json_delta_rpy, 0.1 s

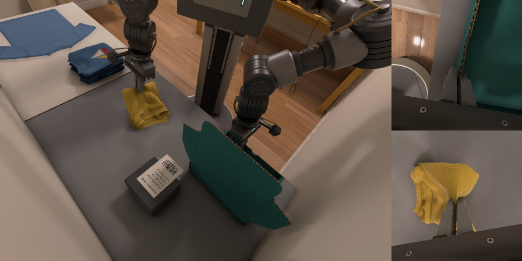R 472 -170 100, 15 -8 -99, -43 -90 0, 4. L 513 250 42, 8 16 -98, 91 -42 0, 3. Base. Camera 916 169 625, -56 -13 -82, -36 93 10

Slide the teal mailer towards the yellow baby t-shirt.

{"right": {"position": {"x": -2.2, "y": -3.5, "z": 8.2}, "grip": 0.01}, "left": {"grip": 0.04}}
